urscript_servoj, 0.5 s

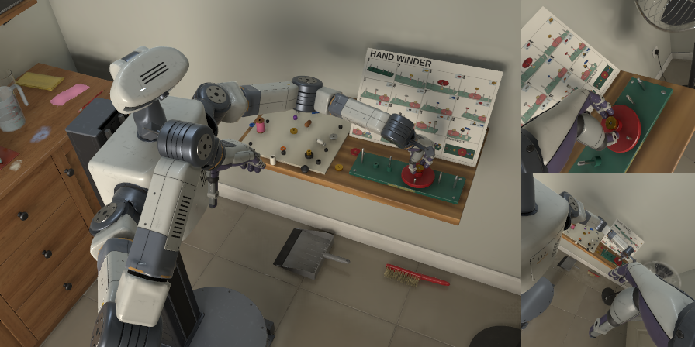R joints -67 130 126 118 -49 89 -172, 299 -118 458, -1 0 -100, 18 98 0, 96, tips 15 -12 123, 21 106 124, 4 106 125, -13 107 122, -28 104 102. L joints 56 53 -56 84 33 -87 81, 626 454 60, 1 -1 -100, -53 -84 0, 32, tips 15 -23 125, 24 -70 125, 6 -70 125, -10 -40 66, -21 -39 60. Torso joints 694. Base. Camera 680 -744 1186, -32 64 -70, 93 36 -9
servoj([-1.1610, 2.2661, 2.2019, 2.0597, -0.8470, 1.5481, -3.0051]) # right
rq_move(0) # right
set_thumb([0.015, -0.012, 0.123]) # right
set_index([0.021, 0.106, 0.124]) # right
set_middle([0.004, 0.106, 0.125]) # right
set_ring([-0.013, 0.107, 0.122]) # right
set_little([-0.028, 0.104, 0.102]) # right
servoj([0.9770, 0.9269, -0.9712, 1.4605, 0.5829, -1.5240, 1.4224]) # left
rq_move(171) # left
set_thumb([0.015, -0.023, 0.125]) # left
set_index([0.024, -0.070, 0.125]) # left
set_middle([0.006, -0.070, 0.125]) # left
set_ring([-0.010, -0.040, 0.066]) # left
set_little([-0.021, -0.039, 0.060]) # left
set_torso([0.694])
set_base([0.000, 0.000, 0.0000])

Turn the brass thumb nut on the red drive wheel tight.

servoj([-1.1610, 2.2663, 2.2019, 2.0622, -0.8474, 1.5461, -3.0031]) # right
servoj([1.1082, 0.5955, -0.8985, 0.9660, 0.4609, -1.9913, 2.0266]) # left
rq_move(203) # left
set_thumb([0.015, -0.030, 0.125]) # left
set_index([0.024, -0.064, 0.126]) # left
set_middle([0.006, -0.065, 0.125]) # left
set_little([-0.022, -0.039, 0.060]) # left
set_base([0.000, 0.000, 0.0002])
